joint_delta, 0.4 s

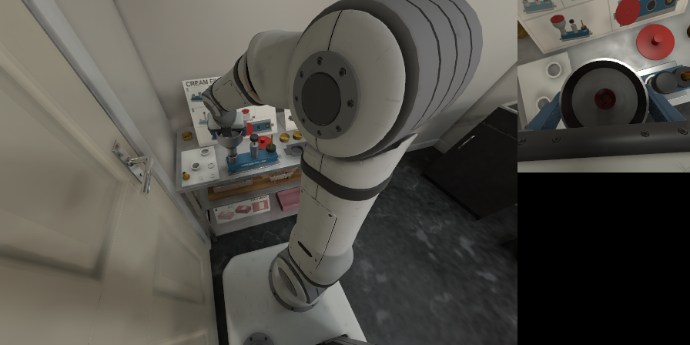R joints -19 3 118 -23 34 -136, 543 111 183, 49 -6 -87, -15 -99 -1, 100. Torso joints 326. Camera -2 132 593, 62 -15 -77, -24 -97 0

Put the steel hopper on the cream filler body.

R501506509492487509490
